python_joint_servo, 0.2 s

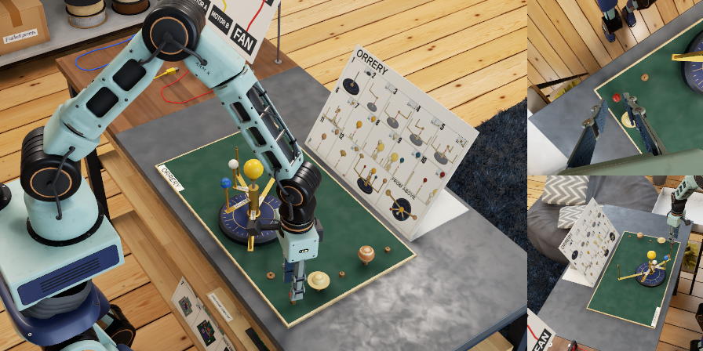R joints 21 38 -23 111 24 35 -41, 382 -290 81, 0 0 -100, 31 95 0, 36. Torso joints 410. Base. Camera -186 -1033 1242, 41 61 -68, 84 -55 1
arm.servo_j([0.370, 0.665, -0.393, 1.943, 0.418, 0.618, -0.723])
arm.gripper.move(0.036)
torso.move(0.410)
base.move(0.000, 0.000, 0.000)

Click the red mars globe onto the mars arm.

arm.servo_j([0.378, 0.683, -0.374, 1.953, 0.422, 0.579, -0.722])
